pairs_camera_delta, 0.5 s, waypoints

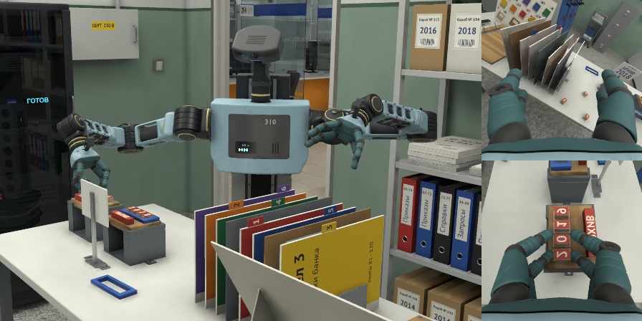R -430 79 1825, 43 83 -36, -77 13 -62, 24, tips 19 -20 131, 19 20 131, -19 20 131, -19 -20 131. L 235 -30 1567, -53 52 -66, -84 -42 34, 112, tips 19 66 131, 19 -66 131, -19 -66 131, -19 66 131. Base. Camera 596, 1 -98 -21

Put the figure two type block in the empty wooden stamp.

R: position x=+0 y=+2 z=+1 rotation rx=-0.1 ry=-0.8 rz=-0.1 grip=+1 thumb thumb_x=+0 thumb_y=+0 thumb_z=+0 index index_x=+0 index_y=+0 index_z=+0 middle middle_x=+0 middle_y=-5 middle_z=-1 ring ring_x=+0 ring_y=+4 ring_z=-1 | L: position x=+0 y=+0 z=+0 rotation rx=-0.1 ry=+0.0 rz=+0.0 | base forward=+0 left=+0 turn_left=+0.0
